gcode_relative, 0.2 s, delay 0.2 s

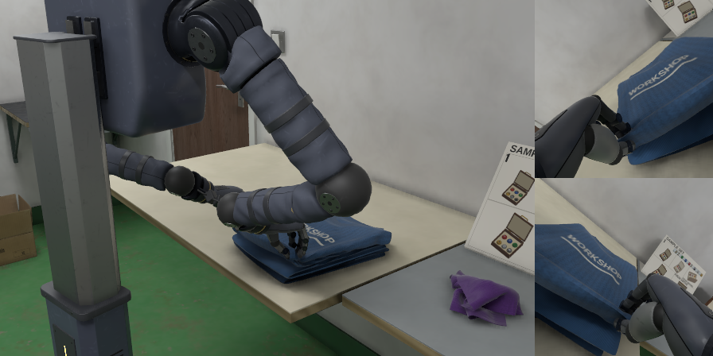R 341 -138 879, 33 -7 -94, 92 -18 34, 3, tips 13 34 124, 18 51 125, 3 53 126, -13 48 122, -28 49 109. L 383 69 878, 33 -7 -94, -92 18 -34, 4, tips 15 -32 125, 23 -51 126, 3 -52 126, -13 -48 122, -28 -49 110. Base. Camera -617 -960 1489, 69 65 -32, 68 -73 -2

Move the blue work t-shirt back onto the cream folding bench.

T1 G91 G1 X7.8 Y-0.8 Z17.4 A0.4 B1.3 C0.0 S0.0
T2 G91 G1 X6.9 Y-1.9 Z18.2 A0.3 B1.2 C0.0 S0.0
